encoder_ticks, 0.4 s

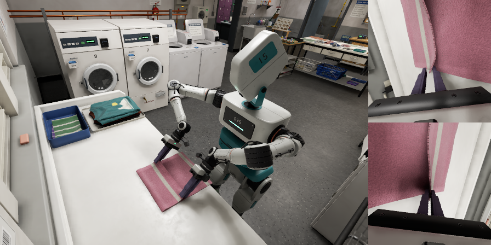R joints 97 54 -123 130 -155 63 7, 506 -215 883, 71 3 -71, 71 4 71, 7. L joints 109 8 -131 120 -135 71 41, 491 57 884, 71 3 -71, -71 -3 -71, 20. Torso joints 353. Base. Camera 848 526 1731, -47 -67 -57, -84 54 6
3156,2668,645,3522,287,2764,2124,7,3293,2141,560,3410,507,2861,2515,20,353,0,0,2048

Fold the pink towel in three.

3158,2670,647,3530,291,2768,2125,20,3296,2143,561,3418,505,2864,2517,20,353,0,0,2048
